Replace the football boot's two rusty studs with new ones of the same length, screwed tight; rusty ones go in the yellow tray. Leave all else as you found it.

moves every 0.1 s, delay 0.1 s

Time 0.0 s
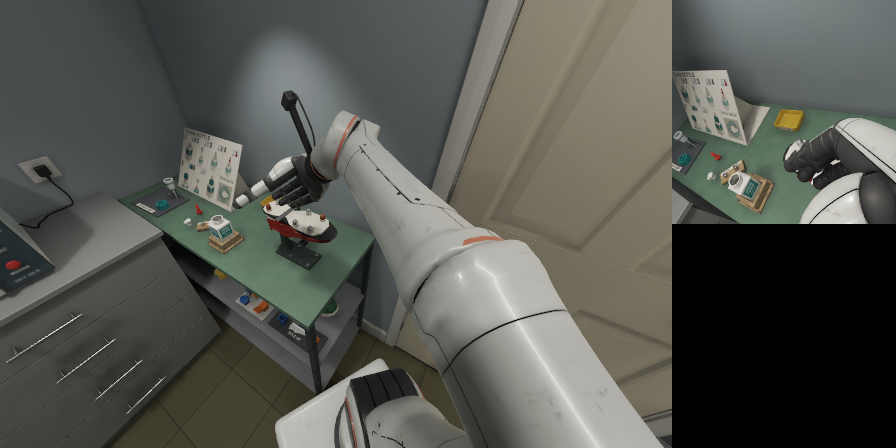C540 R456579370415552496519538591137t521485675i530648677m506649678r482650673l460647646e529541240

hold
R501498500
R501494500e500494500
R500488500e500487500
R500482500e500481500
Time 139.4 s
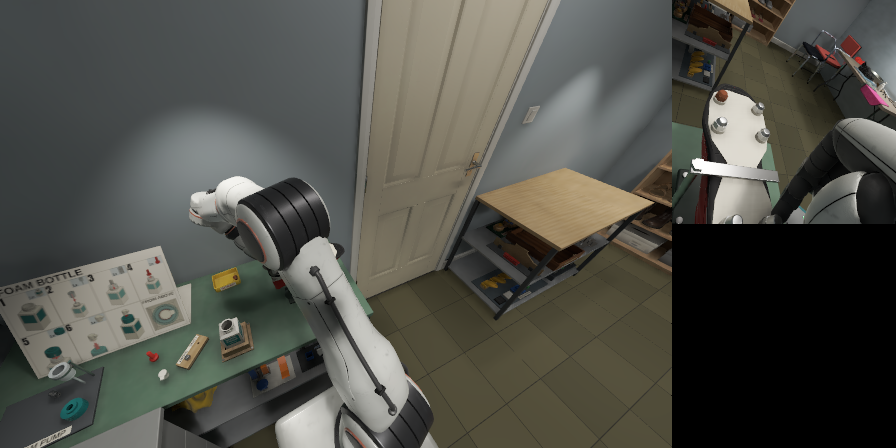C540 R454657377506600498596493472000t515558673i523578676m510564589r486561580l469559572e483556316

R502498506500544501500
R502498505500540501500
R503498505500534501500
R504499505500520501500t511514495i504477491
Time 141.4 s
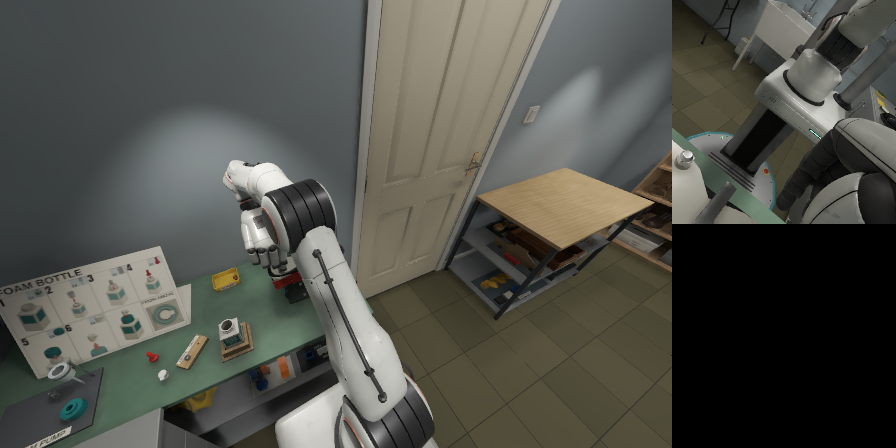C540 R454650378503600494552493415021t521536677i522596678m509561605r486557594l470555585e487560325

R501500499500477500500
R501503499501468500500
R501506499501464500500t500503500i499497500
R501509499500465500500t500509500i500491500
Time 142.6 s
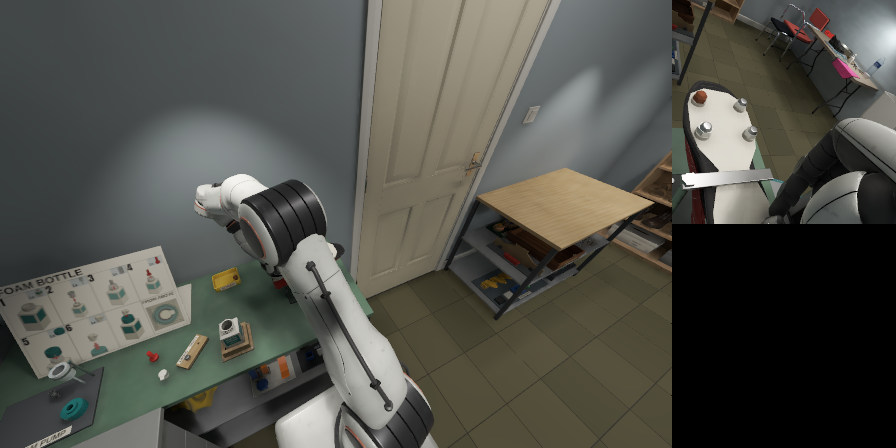C540 R454656378506600498595494469000t517553675i534578677m509562598r486557588l470557579e483555315

Rt510527489m500500496r500501496l500501497
R502500499500502500500t516526490m500500496r500501496l500500497
R501500497500513500500t517529489i504473488m500500496r500501496l500501497
R500500498500525500500m500500496r499501496l500501497
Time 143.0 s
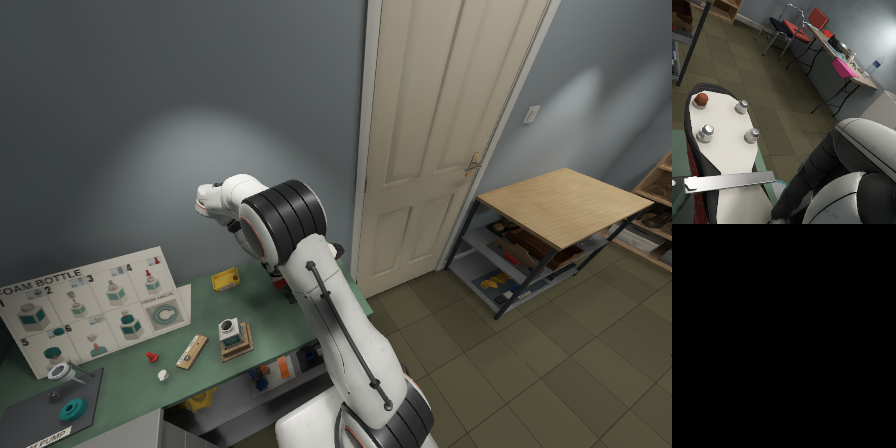C540 R454656379506600498592494462000t517550675i523580677m509562593r486558583l470558575e483556317

R501501499499533500500
R501501499499537500500t513530488i505474488m500501497r499502498l500501498
R500501499500535500500
R501500499500530501500t514528489i504475489m500502499r500502499
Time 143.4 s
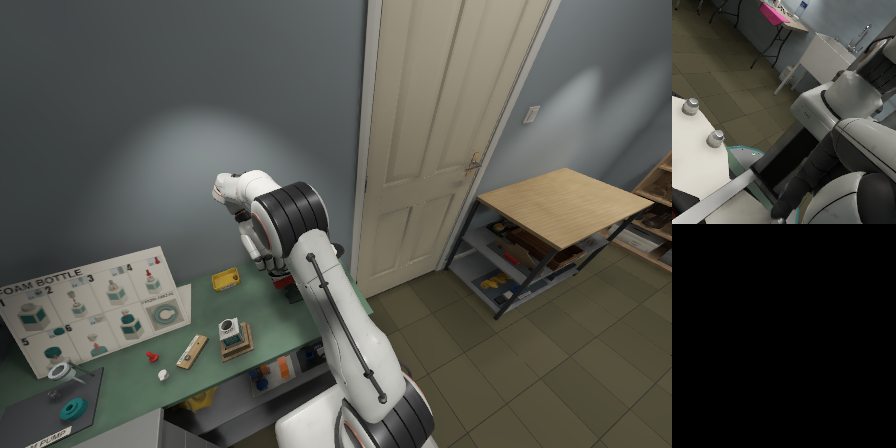C540 R454656378505600496563494423000t516552675i524580677m509563589r486559580l469559573e484561325

R501500498499519501500t515529488i504473488r500502499
hold
Rt517530488i502473487
R502500499i499472486
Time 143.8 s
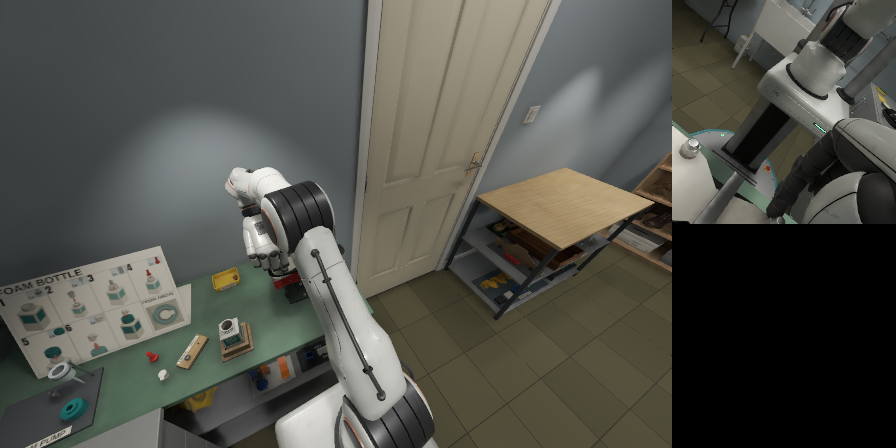C540 R454656378503600495550494414000t516552675i527580677m509564589r486561579l469559572e486562327

Rt513523492i500476489
R499499498t507509498i503492497
R499497498t502500500i504500500
R499493498t503500500i505501501
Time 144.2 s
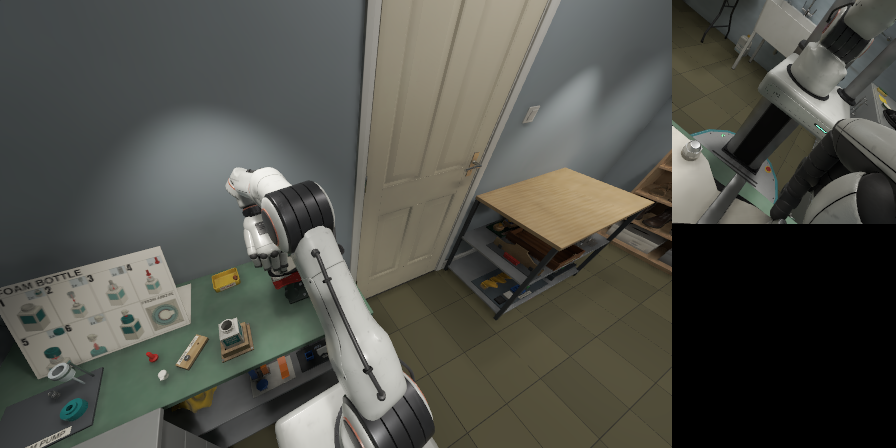C540 R454656378503600494550494414001t514550675i527580677m509564589r486561579l469559572e486562327

R500488499t502499499i502502500
R501485499t501498500i501502500
R502487500t501494500i499507500m500499502r500499502l500499502
R501492500t503489502i497512501m500499508
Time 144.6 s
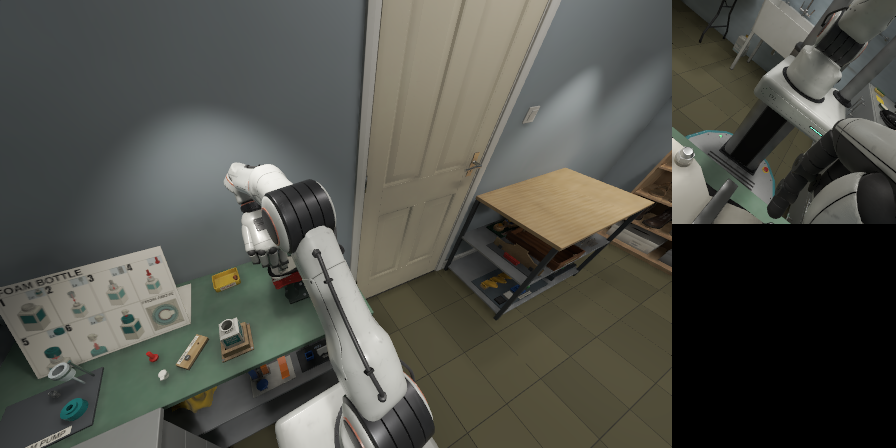C540 R454651378503600494550494414005t517548675i529584677m509564590r486561580l469559573e487560326

Rt504490502i496511501m500499508r500497508l501497507
Rt503493501i496507500m499500509r500498505l501498504
Ri496503500m499499507l502497505
R503497500500501500500i497502500m500499506r500498505l501498504
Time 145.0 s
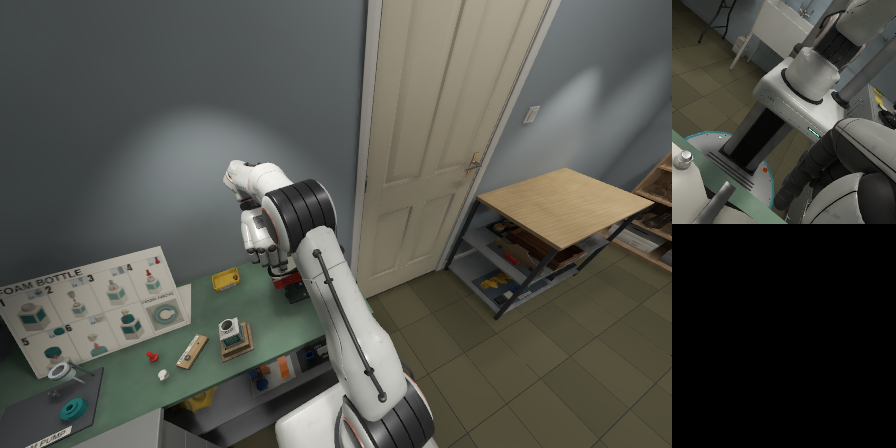C540 R454650378503600494550493414020t520538676i524595678m509563601r486558586l469556579e487560326

R509489506501505500500t501499500m500500503
R518482514501511500500i499500500m500500502r500499504l500500503
R531489524502520500500m500500502r500500503
R542500534502528500500r500501502l501501502
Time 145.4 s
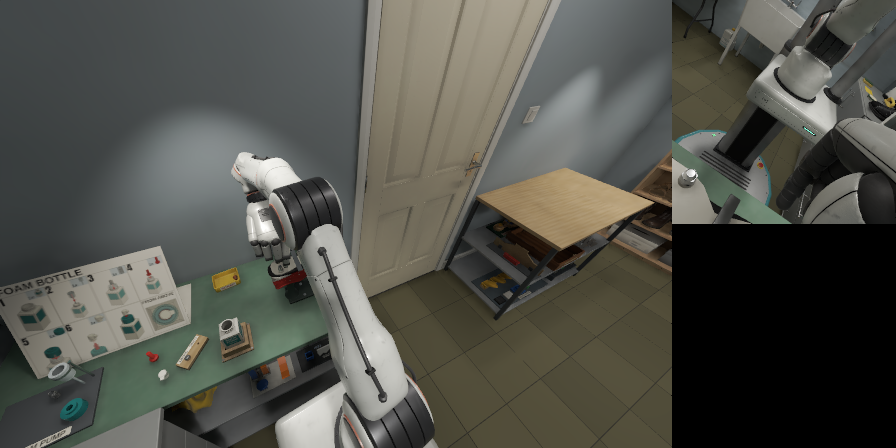C540 R461646384503600496535495406021t521537676i522597678m509562605r486556592l470554583e492560328

R548507539501530501500r500501502
R548506539501528501500l500501501
R543501537501523501500
R538497534501519501500
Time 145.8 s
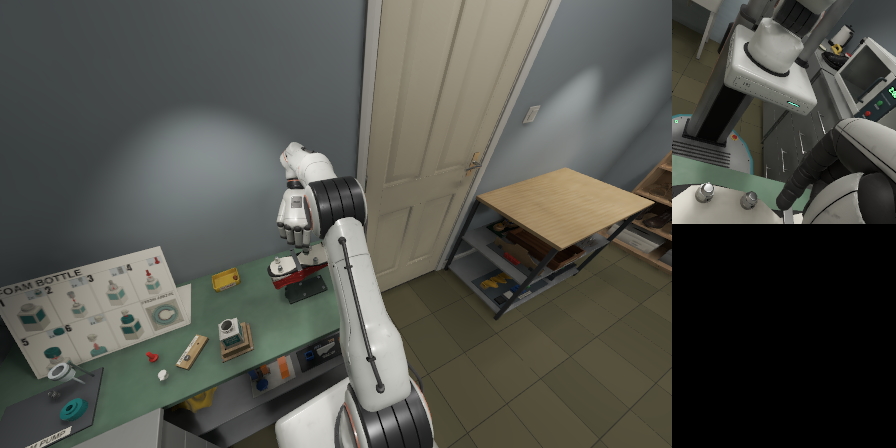C540 R480648401500600495495495400021t521537676i522596678m509562605r486557594l470555584e504566339

R529499526500513501500
R520503517500508501500
R510503509
hold
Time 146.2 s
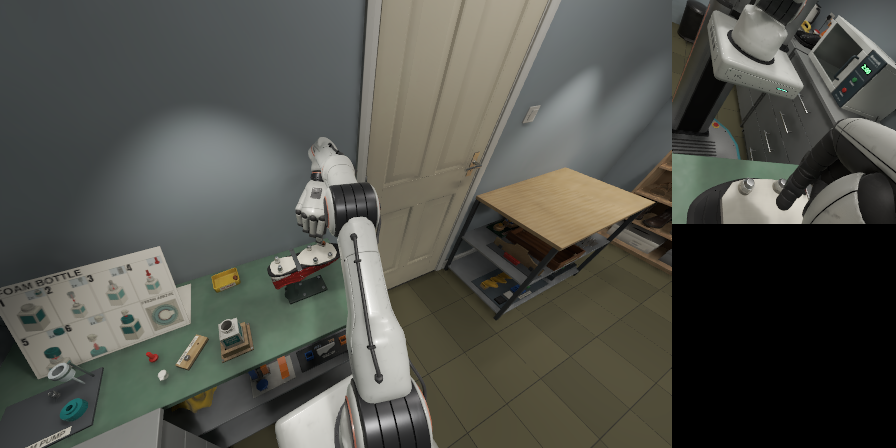C540 R489649409498600495481494402021t521537676i522596678m509562605r486557594l469556584e509572345

hold
hold
hold
hold
R499506499499500500500
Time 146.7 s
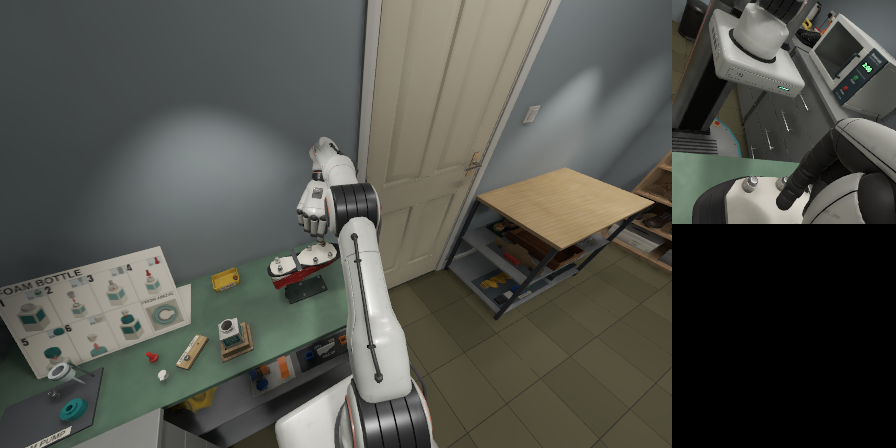C540 R489648409498600495481495402021t521537676i522596678m509562605r486557594l469556584e509572345

R499513500
R500515500499500499500
R500512499t500502500i499498500
R500508498t500504500i499495500
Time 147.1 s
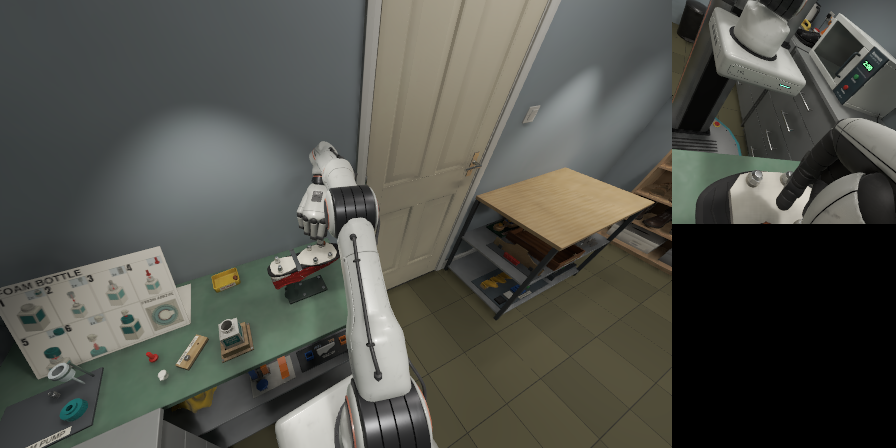C540 R489654409499600494481494402021t521537676i522596678m509562605r486557594l469556584e509575347

R501506499
R501503499t500503501i500494500
Rt500503501i501494500
R500500499t500504500i501494500
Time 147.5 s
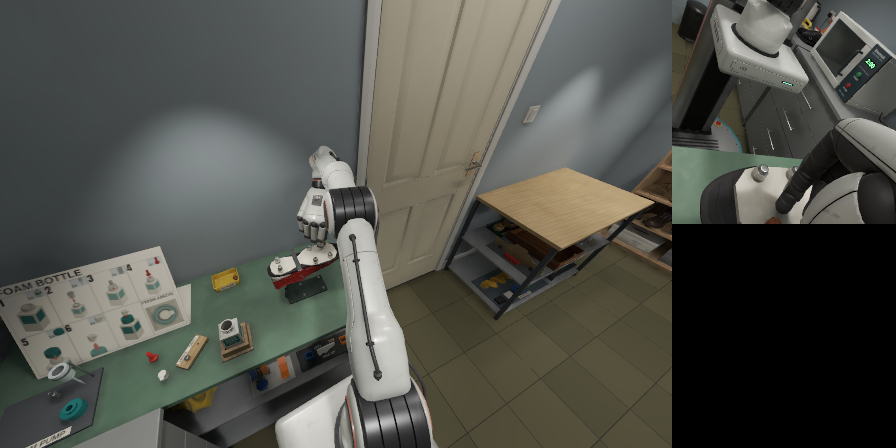C540 R489656409499600494481494402014t521541677i521590678m509562605r486557594l469556584e509575347

Rt500506500i501494500
Rt500506500i500494500
Ri500494500
Rt500505500i501494500
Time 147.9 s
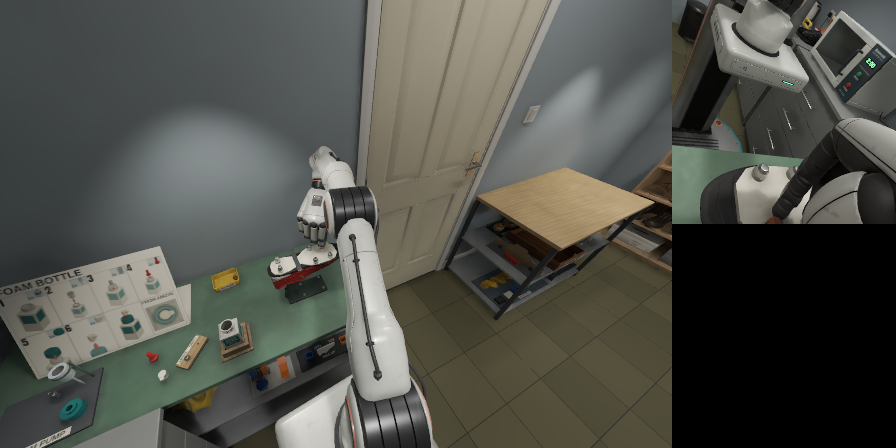C540 R488656409499600494481494402004t522547677i522583679m509562606r486557594l469556584e509575347

Rt500506498i501494498m500500499
Rt501517494i503484493m500500496r500500496l501500497
Rt503527490i505474489m500499495l501501496
R501499499500499500500t503529489i505471488m500500495r500500496
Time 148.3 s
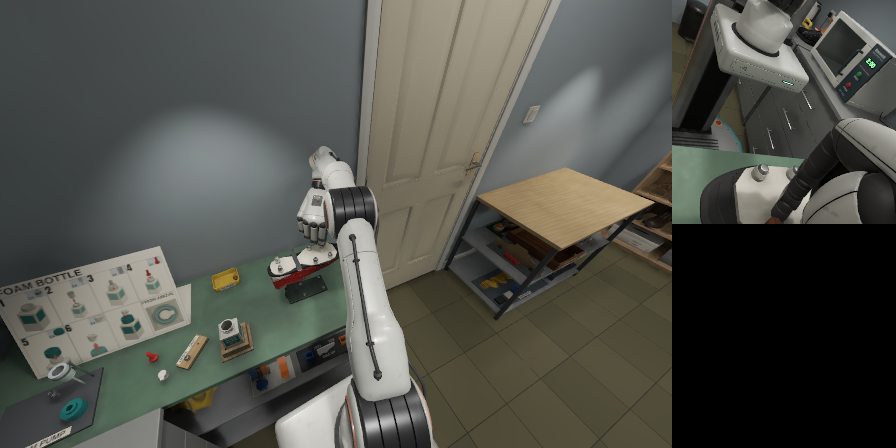C540 R488657409499600494481494402000t522550676i523581678m509562603r486557592l470556583e509575347

R501499499500491500500i504471488m500500495r500500496l501501496
R502499498500480500500m500500496r500500496
R501499498501470500500m500500496r500501496l501501497
R500499498501462500500m500500496r500501496l500501497
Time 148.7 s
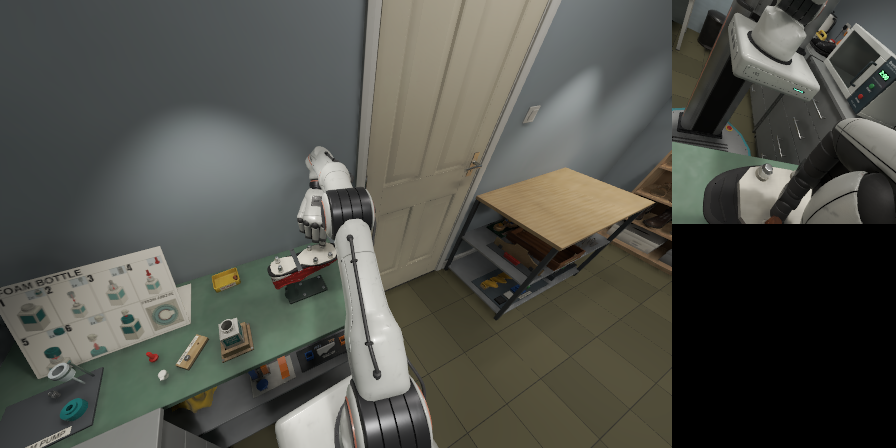C540 R489656409499600494501494400000t523550676i523581678m509562597r486557587l470557578e505576346

R501499497500456499500
R502499498500453498500t498528489m500500496r499501496l500501497
R502499498500452498500
R502499498500452499500m500501496r499501497l500501497
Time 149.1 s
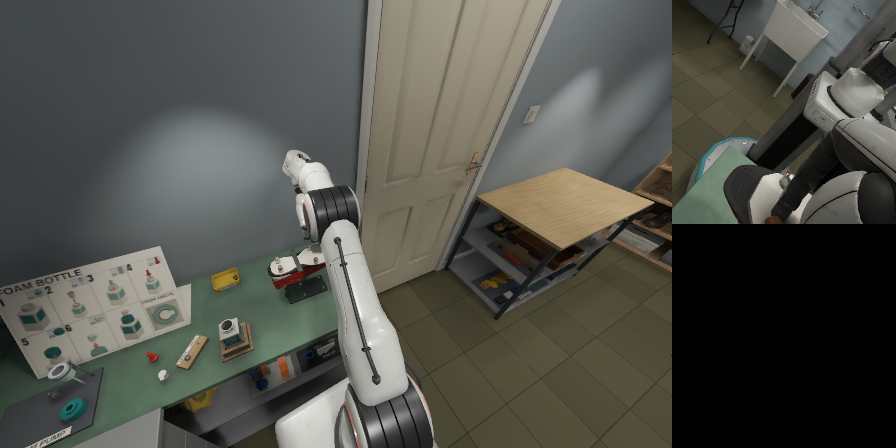C540 R489656409503600495562495422000t522550676i523580678m509562592r486558582l470558574e497569339

R502499498500455499500
R502499498500457499500t502528489m500501498r500502499
R502500499500458499500
R502500499501460499500
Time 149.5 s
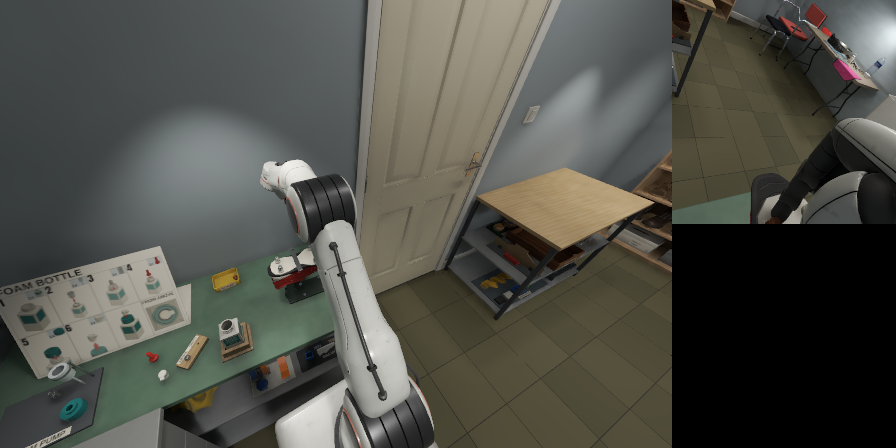C540 R489656409505600498597495478000t523551676i523581678m509564589r486560580l469559572e496555324

R503500499501460499500
R503500500500460499500
R503500500500461499500
R503500500501462500500
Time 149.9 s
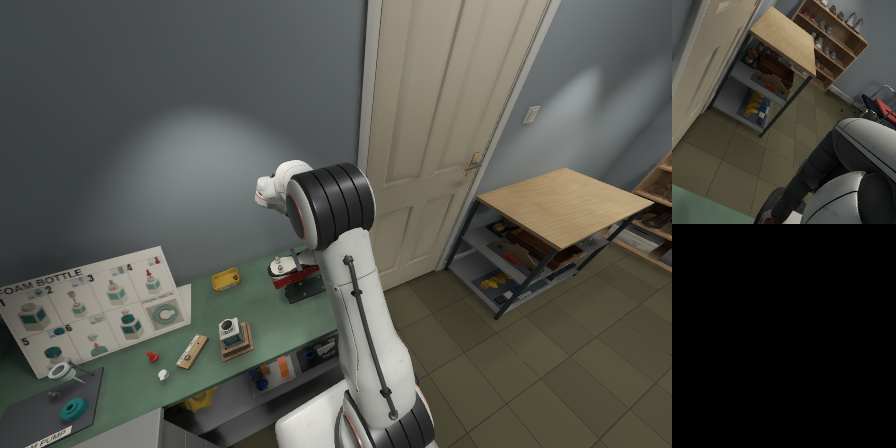C540 R490656409506600502590494544000t523551676i523581678m509564589r486560580l469559572e502544310

R502500500501463500500
R502500501501464500500
R502500501500468500500
R502500501500473500500t500521493i504477491r500501499
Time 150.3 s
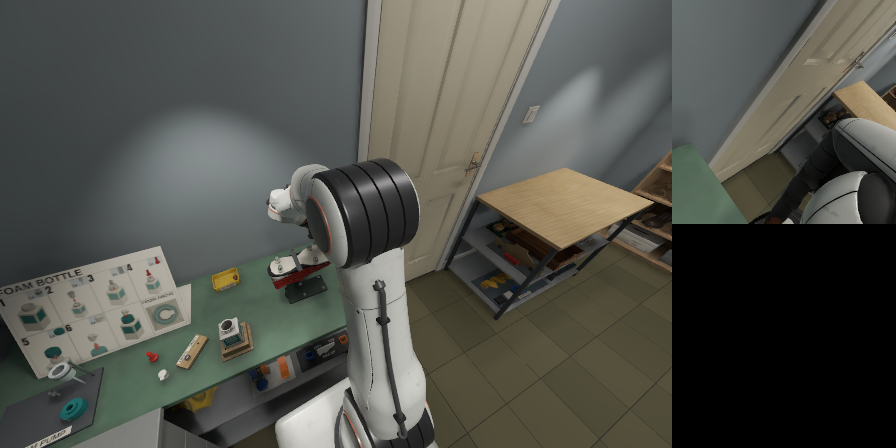C540 R490656410504600504559495580000t523551676i523581678m509564589r486560580l469559572e511538298

R502499501500483500500t500507498i501492498
R502498501501494501500t500499500i500501500r500499500
R501496500t500499500i500501500r500499500
R501494500t500499500i500502500
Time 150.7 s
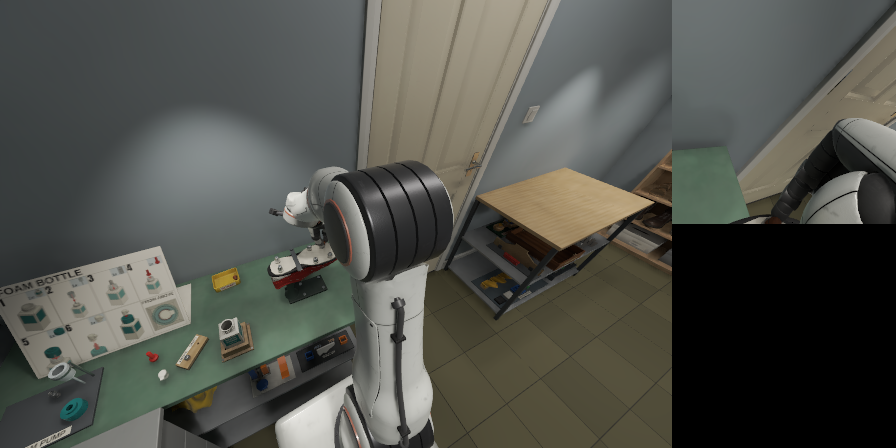C540 R490656410503600504541495591003t523548676i523582679m509564589r486560580l469559572e513537295

R501495500501501500500t500499499i500502499
Rt500495499i499507499m500499502r500500502l500499502
Rt499489500i499512500m500500503r500499505l500499504
Ri499511501m500499510l500498504
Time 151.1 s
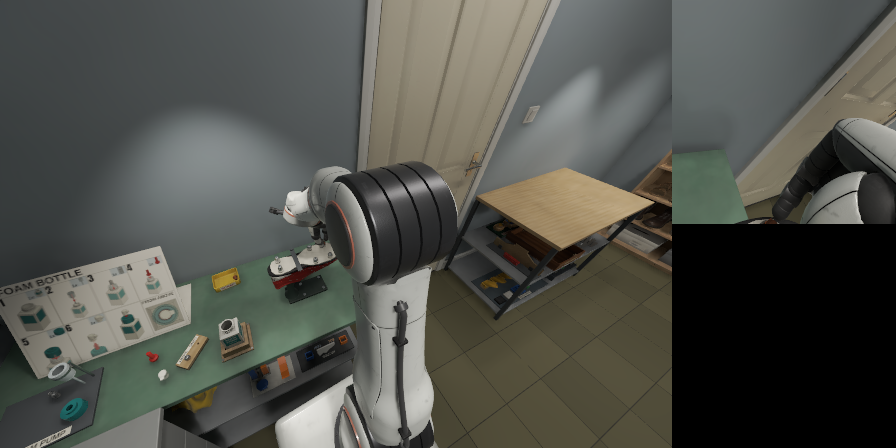C540 R490655410503600505542494591009t523545676i522587678m509563590r486560581l469558573e513537294

Ri499506500m500499506r500498509l501498507
Rt499498501m500497507l501499505
R500499500500501500500m499498506r499499506l500500504
R500499499501512500500r499500503l500500502
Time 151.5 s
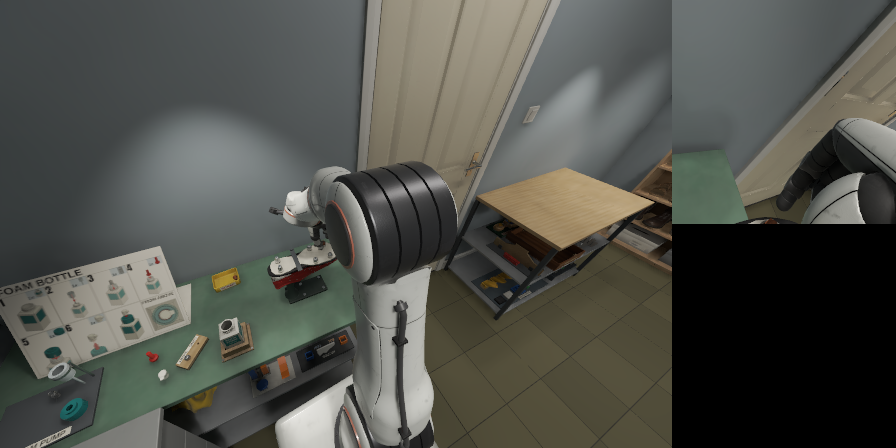C540 R490655410503600505542494591020t522537677i521596678m510560599r486557591l469556580e513537294

R499499499501526500500r500500503l500500502
R499499499500535500500m500501502l501500502
R499500500500540499500
R499500499499543499500m500501502l501499501
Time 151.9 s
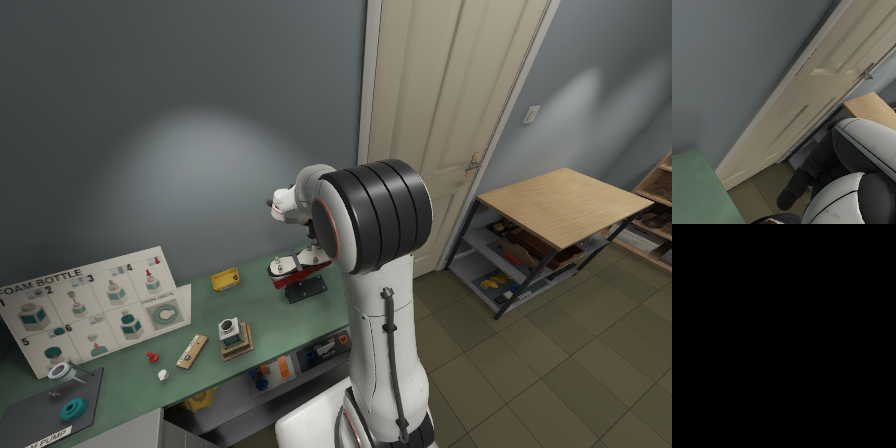C540 R490654410504600505574494567021t521537677i521597678m509560603r486557594l469556583e506541303

R499500499499544500500m500501502l500499501
R500500499499544500500m500501502l500499501
R500501499499545499500m500501501
R500501499499546499500
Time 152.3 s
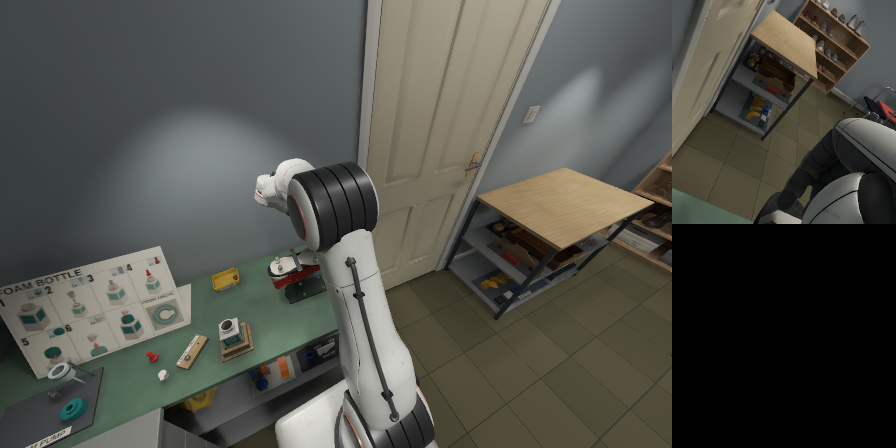C540 R490654409506600501600494508021t521537677i521597678m509561605r486557594l469555584e497552320

R500501499499547500500
R500500500499548501500
R501500500499549501500
R501501500500550501500
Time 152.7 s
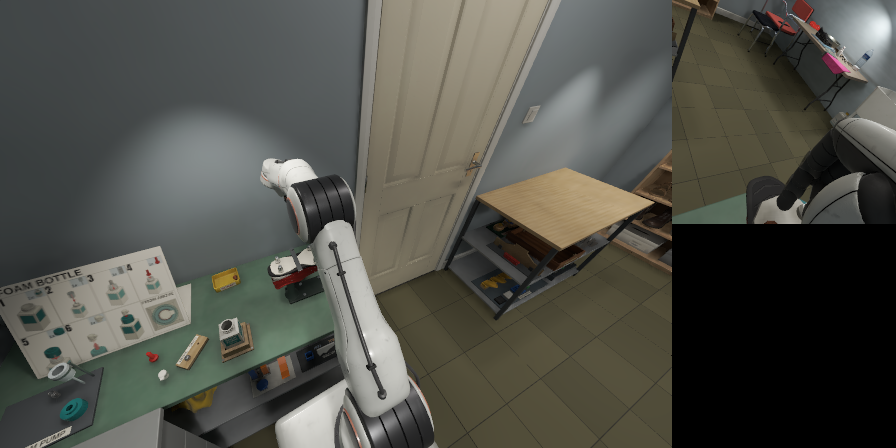C540 R489654409506600497581494441021t521537677i521597678m509561605r486557594l469555584e496566337

R500501499500551501500t500504499i500498500
R501501499500548502500t500507499i500495500
R501502500500546502500t500506500
R501502500499542501500i500495500
